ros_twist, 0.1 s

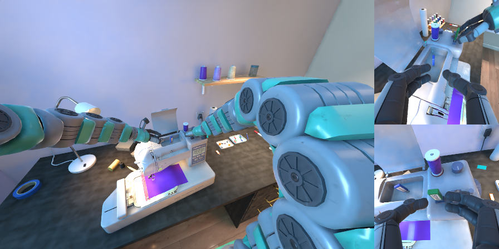R 587 -227 321, 68 21 -70, 13 -98 -17, 28, tips 0 -23 130, 12 23 130, -12 22 130. L 580 -40 349, 36 -72 -59, -90 -44 0, 22, tips 0 20 145, 12 -19 146, -12 -19 146. Camera 36 -26 763, 81 -25 -53, -29 -96 0

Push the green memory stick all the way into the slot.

right_twist: {linear: {x: 0.006, y: 0.003, z: 0.090}, angular: {x: 0.00, y: 0.00, z: 0.00}}
right_gripper: {position: 0.029}
right_thumb: {thumb_x: 0.000, thumb_y: 0.000, thumb_z: 0.000}
right_index: {index_x: 0.000, index_y: 0.000, index_z: 0.000}
right_middle: {middle_x: 0.000, middle_y: 0.000, middle_z: 0.000}
left_twist: {linear: {x: 0.000, y: 0.000, z: 0.000}, angular: {x: 0.00, y: 0.00, z: 0.00}}
left_gripper: {position: 0.023}
left_thumb: {thumb_x: 0.000, thumb_y: 0.000, thumb_z: 0.000}
left_index: {index_x: 0.000, index_y: 0.000, index_z: 0.000}
left_middle: {middle_x: 0.000, middle_y: 0.000, middle_z: 0.000}
